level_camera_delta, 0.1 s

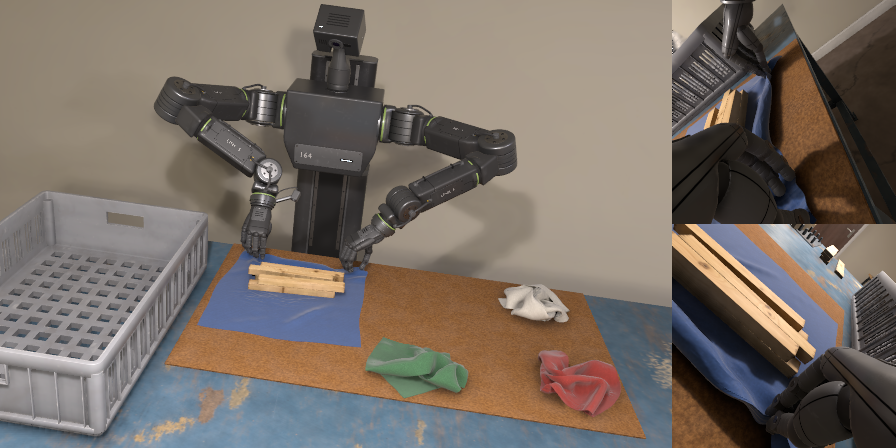R -107 787 1507, 0 100 0, -12 0 -99, 0, tips 13 36 104, 18 43 106, 4 41 106, -10 38 102, -23 40 91. L 129 794 1503, -1 100 -1, 98 1 20, 23, tips 13 -21 105, 17 -60 106, 3 -54 105, -10 -54 102, -23 -57 92. Base. Camera 807, 4 41 91, 99 -10 0

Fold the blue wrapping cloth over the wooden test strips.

R500500500t506537474i496476487m500488493r500500500l499501501 L502503500500500499492t500495500i500502499m500505500r500505500l500506500 B500500500
